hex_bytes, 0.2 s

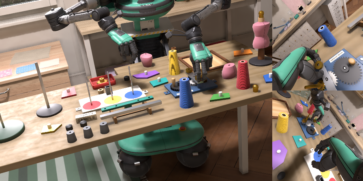R -110 530 1481, 0 100 0, 78 0 -63, 30, tips 15 24 125, 24 69 125, 6 69 126, -10 40 66, -22 39 60. L 169 608 1366, -2 100 0, -19 -1 98, 32, tips 15 -24 124, 24 -70 125, 6 -71 126, -10 -41 60, -22 -41 54. Camera 671, -6 42 91, 99 14 0

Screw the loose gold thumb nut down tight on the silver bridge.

7FF800800800800800AFA8008008008008008008008008008008008008008008008037F180380680F2BAA9A80080080080080080080D80180180181981780781582D
